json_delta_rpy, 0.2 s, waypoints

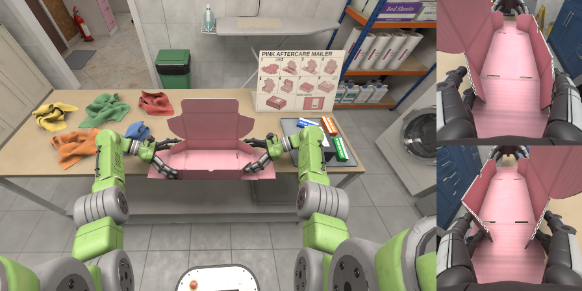R 550 -150 862, 2 88 -47, 100 -3 0, 122, tips 18 -71 147, 18 67 149, -18 54 147, -18 -56 147. L 557 146 862, -3 -88 -47, -100 3 0, 126, tips 18 77 145, 18 -79 143, -18 -66 149, -18 76 144. Base. Head -3 52. Camera 110 -4 1505, 62 -3 -79, -6 -100 0

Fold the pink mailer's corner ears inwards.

{"right": {"position": {"x": 0.2, "y": 1.2, "z": -6.9}, "rotation": {"roll": -0.2, "pitch": -0.3, "yaw": 0.1}, "grip": 0.95, "thumb": {"thumb_x": 0.0, "thumb_y": 1.4, "thumb_z": 0.0}, "index": {"index_x": 0.0, "index_y": -2.3, "index_z": 0.4}, "middle": {"middle_x": 0.0, "middle_y": -3.1, "middle_z": -0.1}, "ring": {"ring_x": 0.0, "ring_y": 3.0, "ring_z": 0.3}}, "left": {"position": {"x": 0.5, "y": 0.1, "z": 0.2}, "rotation": {"roll": -0.2, "pitch": -0.1, "yaw": 0.2}, "grip": 0.93, "thumb": {"thumb_x": 0.0, "thumb_y": -6.6, "thumb_z": 3.7}, "index": {"index_x": 0.0, "index_y": 4.1, "index_z": 2.5}, "middle": {"middle_x": 0.0, "middle_y": 6.5, "middle_z": 1.0}, "ring": {"ring_x": 0.0, "ring_y": -4.5, "ring_z": 2.5}}, "base": {"forward": -0.2, "left": -0.1, "turn_left": 0.0}, "head": {"pan": 0.2, "tilt": 0.0}}
